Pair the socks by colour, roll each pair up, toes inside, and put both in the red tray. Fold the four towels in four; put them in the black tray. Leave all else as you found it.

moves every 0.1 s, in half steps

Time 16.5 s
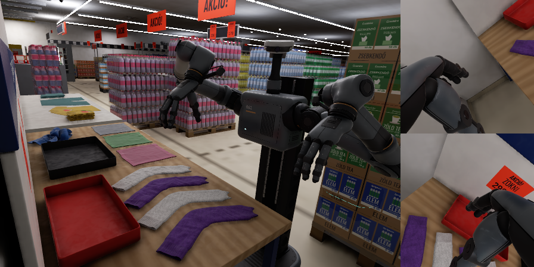C517 R488547435510599492422503438096t517487622i529606623m506607625r482607621e483521539 L574562390500600499578501562096t517513622i529394623m506393625r482393621e658572429

R555502471474504456500e491516506
R562496468471508445500e488524508
R567486465469514434500e488526510
R571470464465518421500e485530511
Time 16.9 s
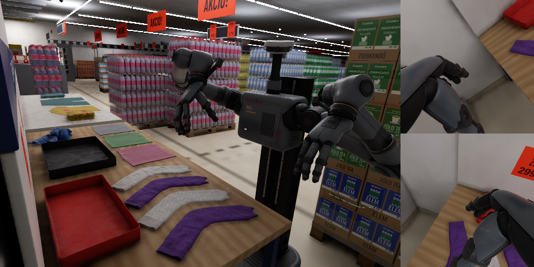C517 R503546427546584471423522440096t517487622i529606623m506607625r482607621e481526540 L574562390500600499578501562096t517513622i529394623m506393625r482393621e658572429

R567452465466522409500e483536513
R554434468468526397500e483540515
R532418472472532386500e484540517
R503408476477536375500e486540520
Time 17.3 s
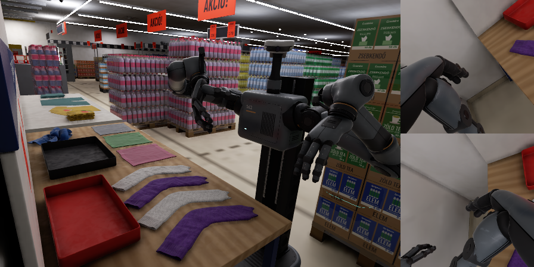C517 R516530419580524444443560444096t517487622i529606623m506607625r482607621e477533543 L574562390500600499578501562096t517513622i529394623m506393625r482393621e658572429

R468402479483540364500e486544520
R428408485489540355500e485550523
R391424492490540349500e487550524
R365450499493540347500e489548524
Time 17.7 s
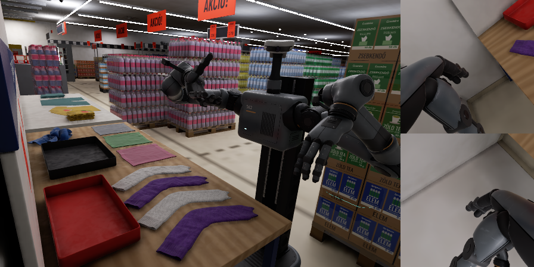C517 R501508415540446426510583445096t517487622i529606623m506607625r482607621e474542547 L574562390500600499578501562096t517513622i529394623m506393625r482393621e658572429

R356470503494536350500e492544517
R361494508495534356500
R369528510498534363500
R379562514501534367500e500540502
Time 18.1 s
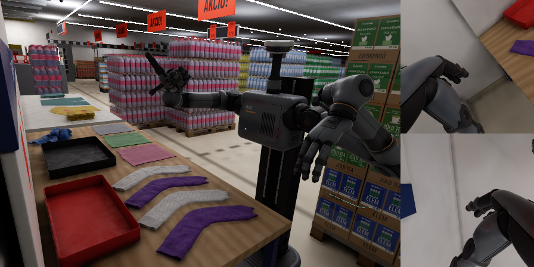C517 R468506416455448428565537433096t517487622i529606623m506607625r482607621e473550550 L574562390500600499578501562096t517513622i529394623m506393625r482393621e658572429

R392598517504534370500
R414628519511534376500
R437644526516534381500
R455652538520536386500
